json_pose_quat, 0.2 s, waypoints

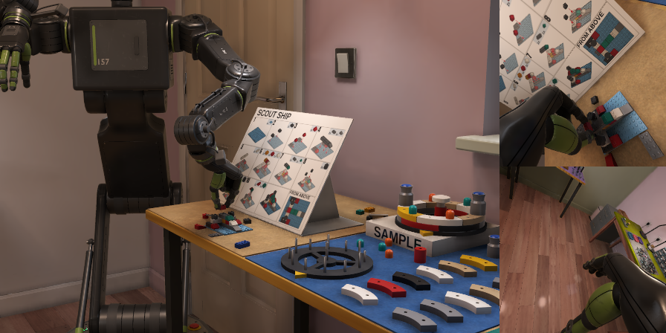R 492 -166 353, 0 0 -100, 100 0 0, 96, tips 15 -12 123, 21 106 124, 4 106 125, -13 107 122, -28 104 102. L 463 299 59, -23 -15 -96, 55 -83 0, 4, tips 16 -34 124, 15 -60 126, 7 -45 64, -10 -43 57, -22 -41 52. Base. Camera 1983 328 416, -98 2 -17, 3 100 -1
{"right": {"position": [0.492, -0.166, 0.353], "rotation": [0.001, -0.707, -0.707, 0.000], "gripper": 0.096, "thumb": [0.015, -0.012, 0.123], "index": [0.021, 0.106, 0.124], "middle": [0.004, 0.106, 0.125], "ring": [-0.013, 0.107, 0.122], "little": [-0.028, 0.104, 0.102]}, "left": {"position": [0.463, 0.299, 0.059], "rotation": [0.040, 0.948, 0.286, -0.134], "gripper": 0.004, "thumb": [0.016, -0.034, 0.124], "index": [0.015, -0.060, 0.126], "middle": [0.007, -0.045, 0.064], "ring": [-0.010, -0.043, 0.057], "little": [-0.022, -0.041, 0.052]}, "base": [0.000, 0.000, 0.000]}

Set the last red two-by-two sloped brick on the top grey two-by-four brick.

{"right": {"position": [0.493, -0.166, 0.352], "rotation": [0.001, -0.707, -0.707, 0.001]}, "left": {"position": [0.463, 0.299, 0.058], "rotation": [0.040, 0.948, 0.285, -0.134], "gripper": 0.000, "thumb": [0.017, -0.041, 0.122], "index": [0.017, -0.053, 0.124], "middle": [0.007, -0.044, 0.065], "ring": [-0.010, -0.042, 0.057], "little": [-0.021, -0.041, 0.052]}}
